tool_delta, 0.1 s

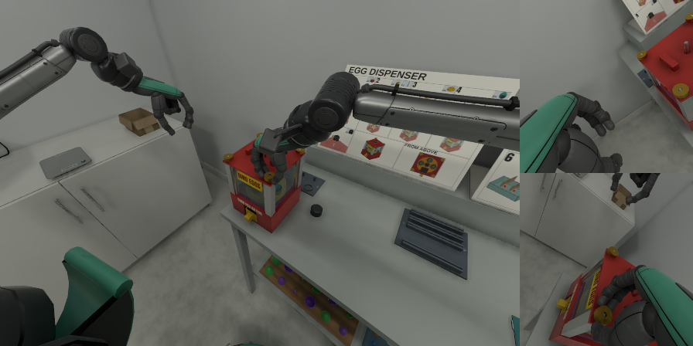R 8 284 322, -2 100 3, -67 -4 74, 22, tips 17 29 124, 23 66 125, 6 67 125, -10 41 57, -22 41 52. L -230 221 463, 1 100 0, -63 0 -78, 31, tips 15 -24 125, 24 -70 125, 6 -70 125, -10 -41 66, -22 -39 59. Base. Head 25 34. Camera 1308, -3 65 76, 100 5 0

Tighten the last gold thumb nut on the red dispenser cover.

R500499498498501453501t498500501i500501501m500501501r500499507l501498506 L500500500500500500499t500500500i500500500r500500500l501500500 E499500
